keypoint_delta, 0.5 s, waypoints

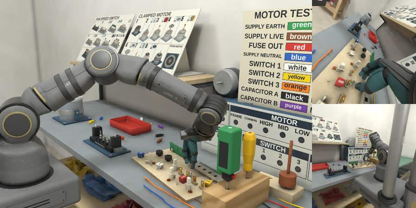R 105 382 846, 0 100 0, -27 0 96, 18, tips 13 24 105, 20 55 106, 6 54 106. Base. Camera 442, 0 23 97, 100 0 0

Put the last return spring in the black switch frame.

R498535500500500501500499501t500500500i500500500m500500500 B500500500
